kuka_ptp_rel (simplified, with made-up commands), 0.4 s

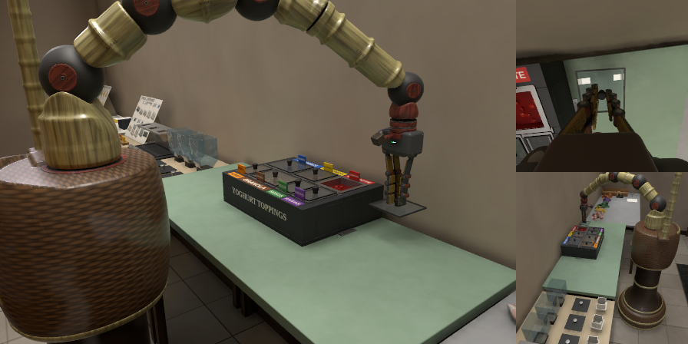R joints 27 52 22 53 0 52 -22, 717 -346 117, 1 0 -100, -9 -100 0, 15. Torso joints 324. Base. Camera -120 -944 491, 53 80 -29, 83 -56 -3

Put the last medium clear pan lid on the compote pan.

PTP_REL {A1 -5.54, A2 -11.07, A3 2.85, A4 9.33, A5 -0.18, A6 -0.83, A7 4.07}
GRIP(0.2)
